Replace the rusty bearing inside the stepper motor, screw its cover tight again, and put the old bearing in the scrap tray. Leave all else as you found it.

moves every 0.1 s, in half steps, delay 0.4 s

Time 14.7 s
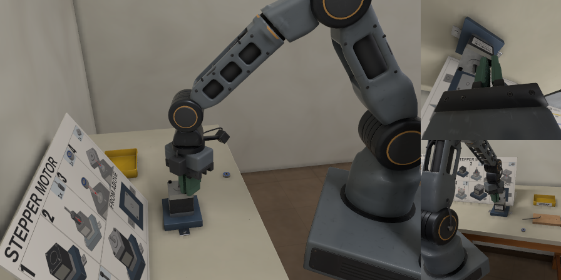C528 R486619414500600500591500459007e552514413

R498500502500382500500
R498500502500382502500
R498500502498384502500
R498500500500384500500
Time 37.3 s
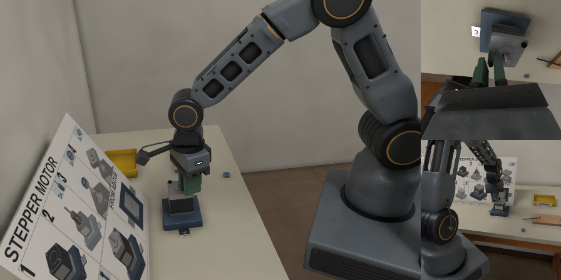C528 R486618414500600500472500596014e552514413

R500500500498616500500
R500500500498618500500
R500500502500618500500
R500500502500616500500
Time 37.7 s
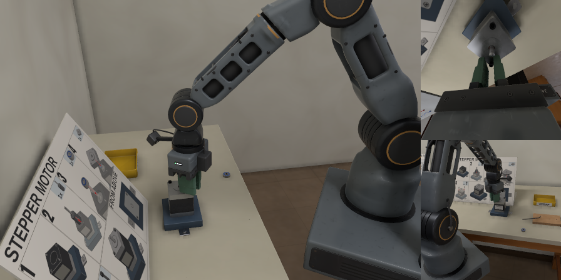C528 R486618414500600500558500582014e553514413

R502500500500616500500
R500500500500618498500
R500500500500618498500
R500500500500616500500
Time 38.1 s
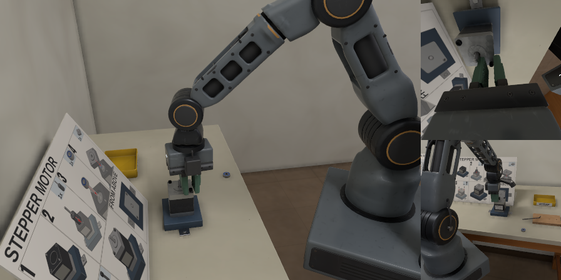C528 R486618414500600500600501506014e553514413

R500500500502616500500
R500500500502608500486
R500500500500566500500
R500500500500512500500
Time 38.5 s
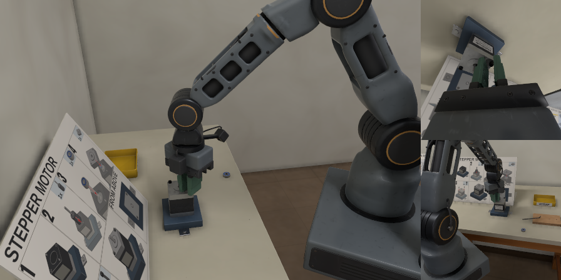C528 R486618414500600500567500425014e553514413

R500500500500450500500
R500500500500404500500
R500500500500386500500
R500500500498384500500
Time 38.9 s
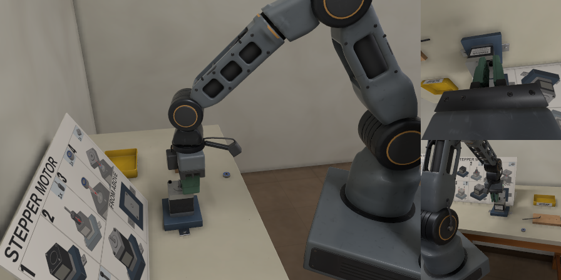C528 R486618414500600500523500403008e552514413

R500500500498384500500
R500500502500384500500
R500500502500384500500
R500500502500384500500
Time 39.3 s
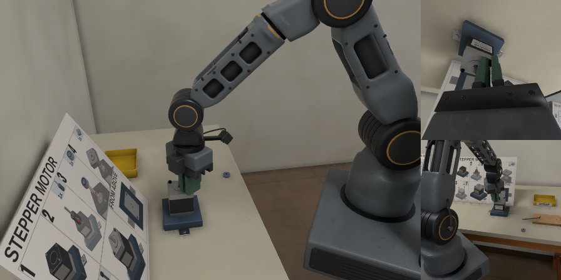C528 R486618414500600500586500449007e553514413

R498500502500384500500
R498500500500384500500
R498500500500384502500
R498500500500382502500
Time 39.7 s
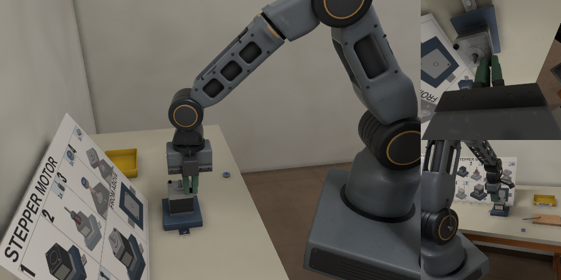C528 R486618414500600500589500545007e553514413

R498500500500384500500
R498500500500384500500
R498500500498384500500
R500500500498384500500
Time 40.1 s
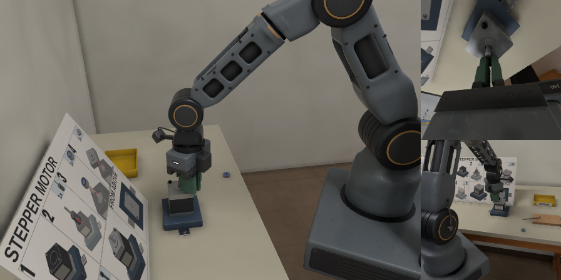C528 R486618414500600500520500598007e553514413

R500500500500384500500
R500500500500384502500
R500500500500384502500
R500500500500384500500
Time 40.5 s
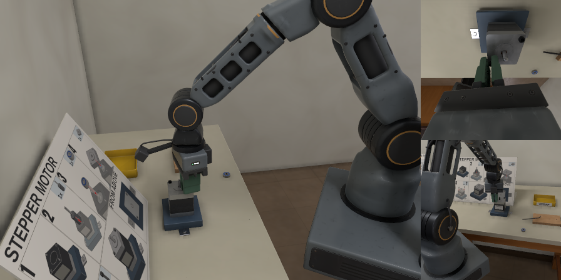C528 R486618414501600500445501584007e552514413

R500500500500384500500
R500500500500384500500
R500500500500384500500
R500500500500384500500
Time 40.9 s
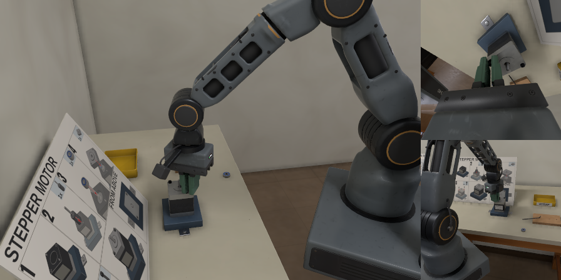C528 R486618414500600500400500510007e553514413

R500500500500384500500
R500500500500392500510
R500500500500432500507
R500500502500474500500
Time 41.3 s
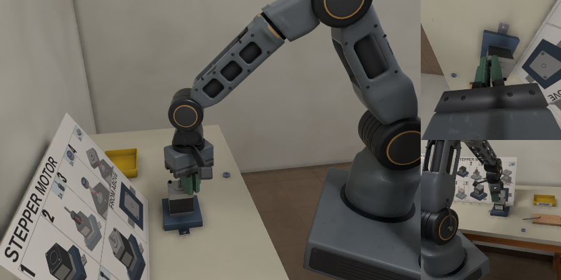C528 R486618414500600500430500429007e553514413

hold
R500500500
R500500500498500500500
hold
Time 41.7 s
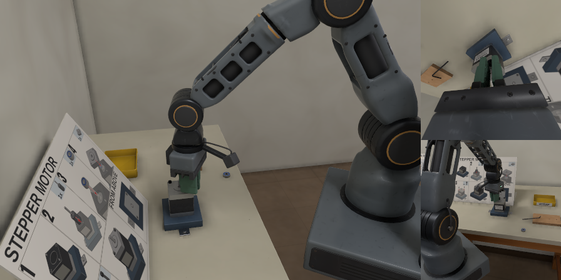C528 R486618414500600501476501403017e553514413

R500500500500500500500
hold
hold
hold
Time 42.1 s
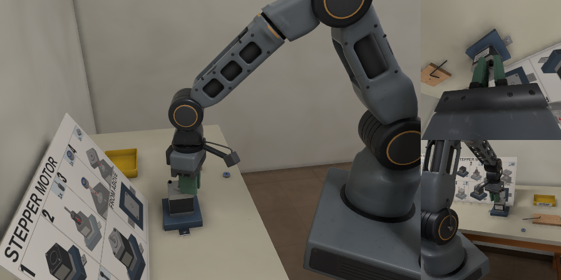C528 R486618414500600500477500403014e553514413

R500492500500542500500
R500484500500584500500
R500482500500598500500
R500484500500598500500
R498486502500598500500
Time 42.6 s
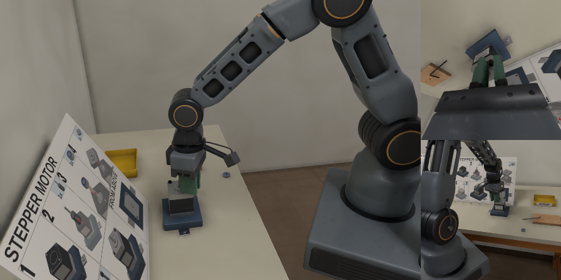C528 R486618414500600500473500404014e553514413

R498486502500600500500
R496488503500600498500
R493492505500598498500
R491494507500598500500
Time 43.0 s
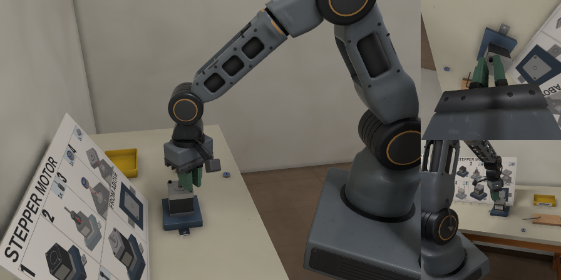C528 R486614414500600500415500448014e555513413

R489496508502598500500
R487498508500598500500
R485500510500598500500
R487500510500598500500
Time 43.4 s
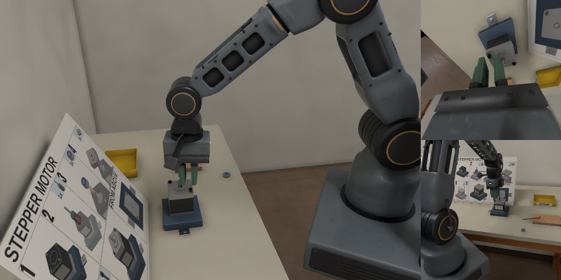C528 R485612415500600500402500521014e555513413

R487500510500598500500
R485500510500600500500
R485500510500600500500
R485500508500598500500
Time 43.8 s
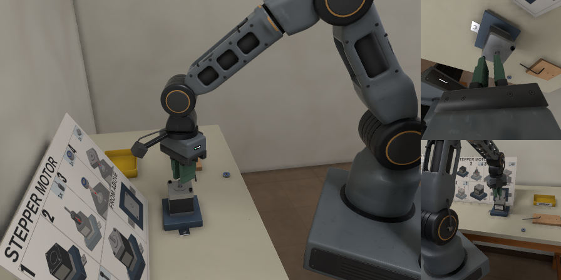C528 R482612417500600500444500583014e553514414

R487500508500598500500
R487500510500598500500
R487500510500598500500
R485500510500598500500
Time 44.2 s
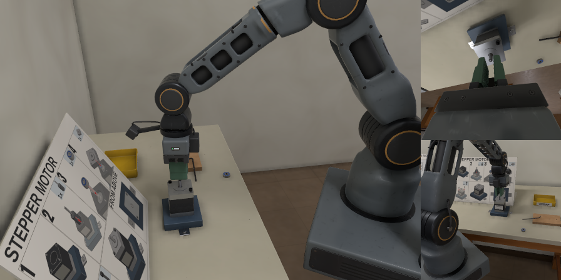C528 R479612419500600500517500599014e550516415

R485500510500598500500
R489502508500598500500
R491506505500598500500
R495510505500598500500
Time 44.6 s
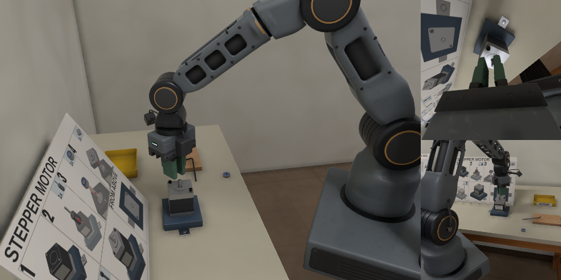C528 R475612422500600500585500552014e548517416

R496512503500598500500
R498514502500598500500
R500516500500598500500
R500516500500590500500
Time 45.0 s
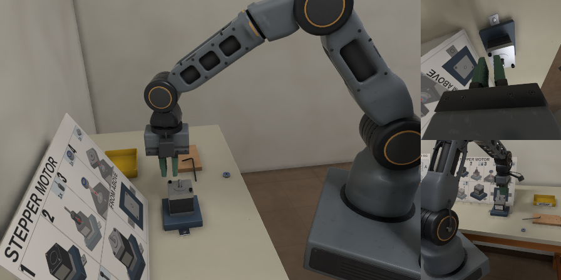C528 R473613423500600500599500489014e546519416

R500514500500582500500
R500512500502578500500
R500508500502572500486
R502506500500546500500
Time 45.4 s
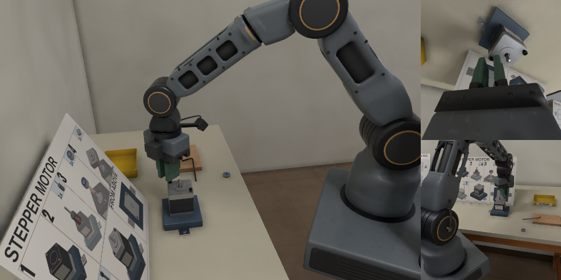C528 R473616423500600500559500419014e545520417

R502504500
R500502500
hold
hold
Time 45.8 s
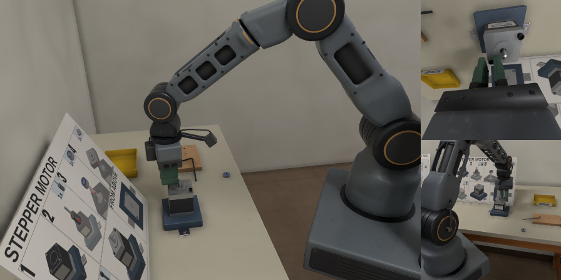C528 R473618423500600500516500401014e544521416

hold
hold
hold
R500500500500450500500
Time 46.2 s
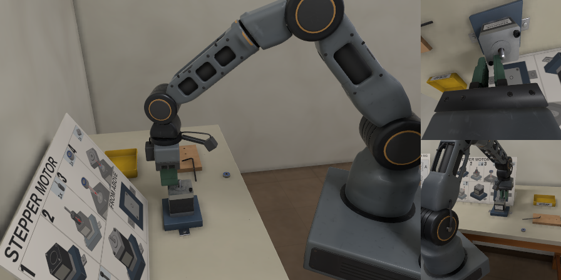C528 R473619423500600500513500401007e544521416

R500500500500400500500
R500500500500386500500
R500500502500384500500
R500500502498384500500
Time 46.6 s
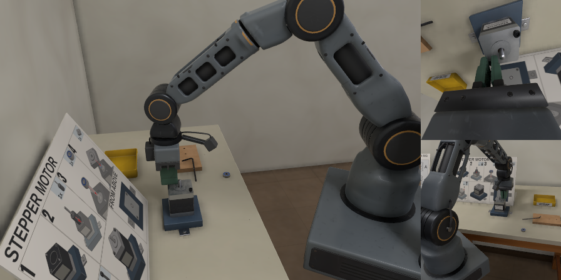C528 R473619423500600500528500404006e544521416

R500500502498384500500
R500500502500384500500
R498500502500384500500
R498500502500384500500
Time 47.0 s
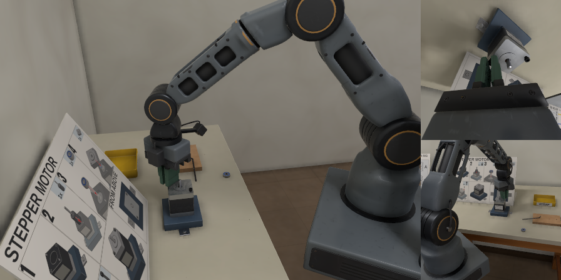C528 R473619423500600500592500461006e544521416

R498500502500382502500
R498500502500382502500
R498500502500384500500
R498500500500384500500
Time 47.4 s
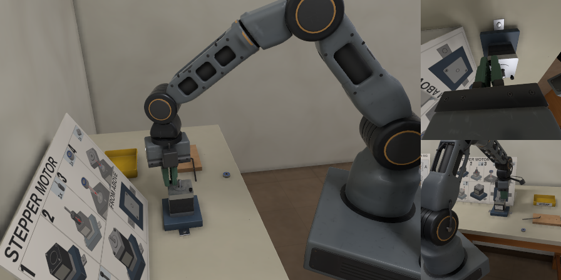C528 R473619423501600499588500548006e544521417

R498500500500384502500
R498500500500384502500
R498500500500382500500
R498500500500382500500
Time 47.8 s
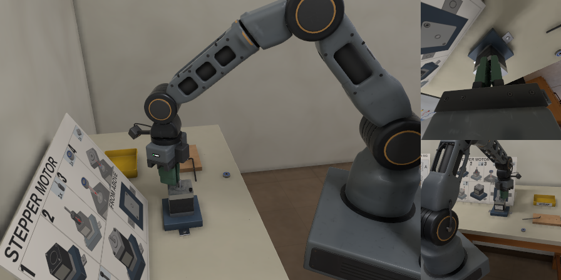C528 R474619423501600500517500599006e544521417

R498500500500384500500
R498500500498384500500
R498500500498384500500
R498500500500384502500
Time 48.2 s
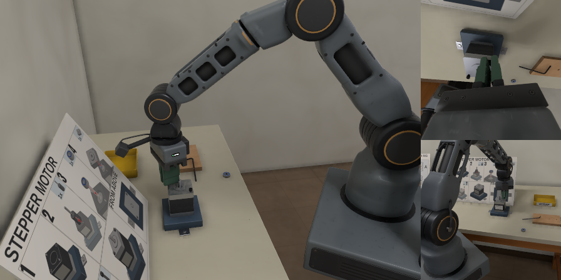C528 R474619423501600500434500575006e544521416

R498500500500384502500
R498500500500384500500
R500500500500384500500
R500500500498382500500
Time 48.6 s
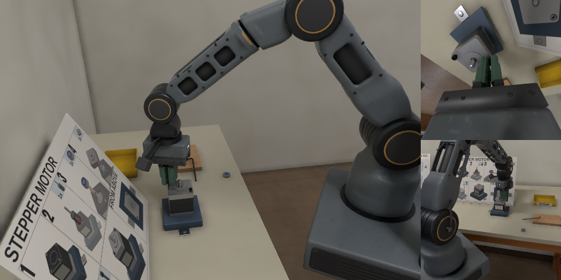C528 R473619423500600500400500495006e544521417

R500500500498390500510
R500500500500432500508
R500500500500476500500
R500500500500494500500
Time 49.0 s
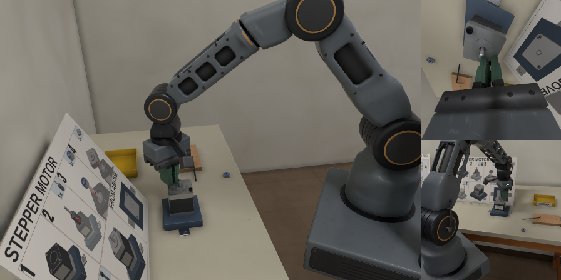C528 R473619423500600500451500413006e544521417

hold
hold
hold
hold
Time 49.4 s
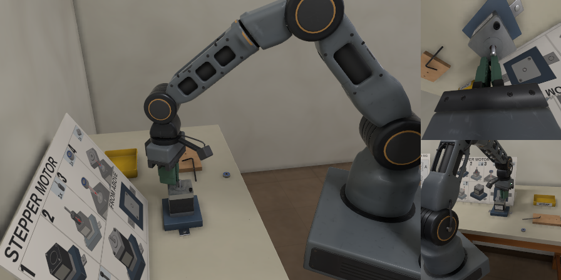C528 R473619423500600500470500405013e544521416

R500500500500550500500
R500500500500600500500
R500500500500616500500
R500500500500618500500
R500500500500618500500
R500500500500616500500
